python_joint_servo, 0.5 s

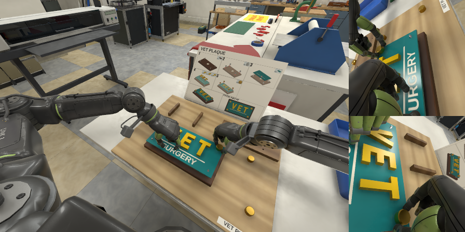R joints 86 34 -94 113 62 -54 37, 442 -3 73, 1 0 -100, 63 77 1, 14, tips 17 27 125, 15 66 126, 7 45 75, -10 41 67, -22 40 61. L joints 70 68 -77 123 98 -55 -31, 366 175 72, 2 -1 -100, -19 98 -1, 20, tips 15 -24 124, 15 -73 126, 6 -43 74, -10 -40 66, -21 -39 59. Torso joints 408. Base. Camera 95 33 531, 65 29 -70, 40 -92 0
right.servo_j([1.492, 0.585, -1.644, 1.971, 1.085, -0.937, 0.647])
right.gripper.move(0.014)
right.move_thumb(0.017, 0.027, 0.125)
right.move_index(0.015, 0.066, 0.126)
right.move_middle(0.007, 0.045, 0.075)
right.move_ring(-0.010, 0.041, 0.067)
right.move_little(-0.022, 0.040, 0.061)
left.servo_j([1.222, 1.189, -1.347, 2.143, 1.717, -0.967, -0.545])
left.gripper.move(0.020)
left.move_thumb(0.015, -0.024, 0.124)
left.move_index(0.015, -0.073, 0.126)
left.move_middle(0.006, -0.043, 0.074)
left.move_ring(-0.010, -0.040, 0.066)
left.move_little(-0.021, -0.039, 0.059)
torso.move(0.408)
base.move(0.000, 0.000, 0.000)

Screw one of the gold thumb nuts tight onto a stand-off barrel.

right.servo_j([1.494, 0.583, -1.643, 1.968, 1.089, -0.938, 0.645])
right.gripper.move(0.005)
right.move_thumb(-0.001, 0.033, 0.124)
right.move_index(0.031, 0.059, 0.125)
left.servo_j([1.200, 1.186, -1.367, 2.136, 1.695, -0.955, -0.550])
left.gripper.move(0.033)
left.move_thumb(0.017, -0.015, 0.125)
left.move_index(0.015, -0.080, 0.127)
left.move_middle(0.006, -0.043, 0.075)
